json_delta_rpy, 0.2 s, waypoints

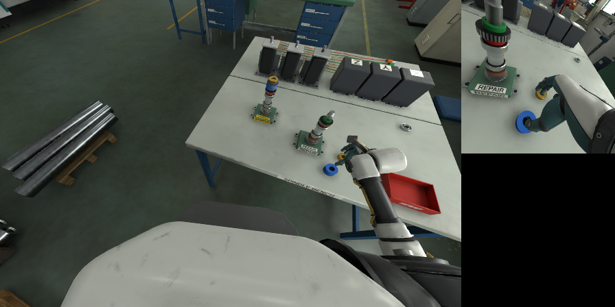R 444 -450 97, 12 18 -98, 82 -57 0, 70, tips 15 4 124, 24 89 126, 6 90 125, -10 40 66, -21 39 59. Base. Camera 56 1 698, 50 6 -86, 11 -99 0

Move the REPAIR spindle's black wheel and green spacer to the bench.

{"arm": {"position": {"x": 33.5, "y": 10.0, "z": 37.4}, "rotation": {"roll": 8.9, "pitch": -6.1, "yaw": -0.5}, "thumb": {"thumb_x": 0.2, "thumb_y": 0.1, "thumb_z": 0.0}, "index": {"index_x": 0.0, "index_y": -0.2, "index_z": 0.0}, "ring": {"ring_x": 0.0, "ring_y": 0.0, "ring_z": 0.2}, "little": {"little_x": 0.7, "little_y": -0.1, "little_z": -0.2}}, "base": {"forward": -0.2, "left": 0.1, "turn_left": 0.0}}
